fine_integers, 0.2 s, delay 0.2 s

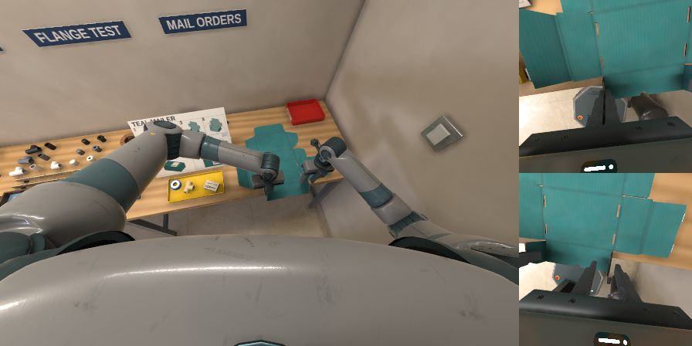R 467 -221 74, -2 10 -99, 20 -97 -10, 44. L 418 -28 48, 0 0 -100, 21 -98 0, 2. Base. Head 1 63. Camera 119 0 832, 45 1 -89, 2 -100 0
46729,-22142,7376,-30209,-3139,120,4354,41792,-2774,4756,31221,3325,34,177,0,0,0,189,10952

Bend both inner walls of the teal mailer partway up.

49783,-29688,10431,-31242,-3232,64,2237,41771,-2785,4776,31223,3324,39,0,1,-2,1,191,10949
